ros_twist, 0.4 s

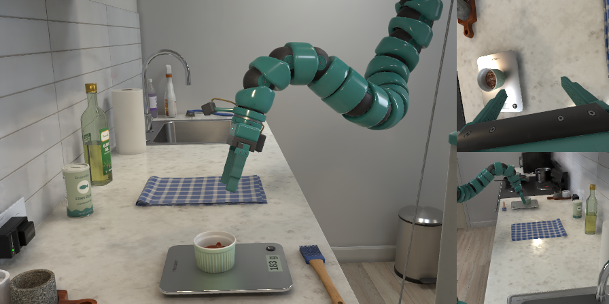R 713 -297 1035, 37 -7 -93, -63 -76 -19, 110. Camera 1352 334 1327, -69 -68 -25, -70 72 -2

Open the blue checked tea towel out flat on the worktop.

twist: {linear: {x: -0.083, y: -0.130, z: -0.044}, angular: {x: 0.17, y: 0.02, z: -0.67}}
gripper: {position: 0.110}
